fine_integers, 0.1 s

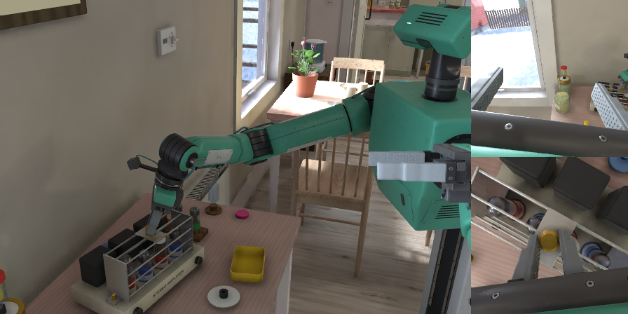R 752 9 183, 35 1 -93, 0 -100 -1, 24. L 415 498 554, 95 -30 -7, -31 -91 -28, 110. Base. Camera 677 1036 806, -12 -91 -40, -99 12 1
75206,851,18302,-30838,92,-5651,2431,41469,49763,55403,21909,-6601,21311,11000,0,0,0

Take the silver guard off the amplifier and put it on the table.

75218,840,19274,-30821,97,-5664,0,41485,49773,55391,21905,-6613,21323,11000,-14,-12,5
